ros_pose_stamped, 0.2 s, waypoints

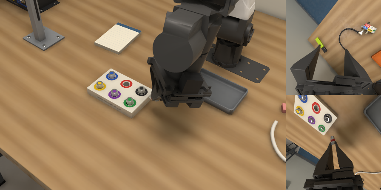R 316 -322 67, 21 -14 -97, -75 61 -25, 13. L 374 302 155, 46 -13 -88, -78 -54 -32, 75. Camera 698 -72 523, -56 -42 -71, -61 79 1
right_pose: {position: {x: 0.3163, y: -0.3222, z: 0.0667}, orientation: {x: -0.429, y: 0.894, z: -0.110, w: 0.067}}
right_gripper: {position: 0.0125}
left_pose: {position: {x: 0.3745, y: 0.3017, z: 0.1551}, orientation: {x: -0.845, y: 0.475, z: -0.239, w: 0.055}}
left_gripper: {position: 0.0750}

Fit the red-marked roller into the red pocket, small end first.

right_pose: {position: {x: 0.3099, y: -0.3534, z: 0.0745}, orientation: {x: -0.342, y: 0.920, z: -0.071, w: 0.176}}
right_gripper: {position: 0.0025}
left_pose: {position: {x: 0.3745, y: 0.3016, z: 0.1551}, orientation: {x: -0.845, y: 0.475, z: -0.239, w: 0.055}}
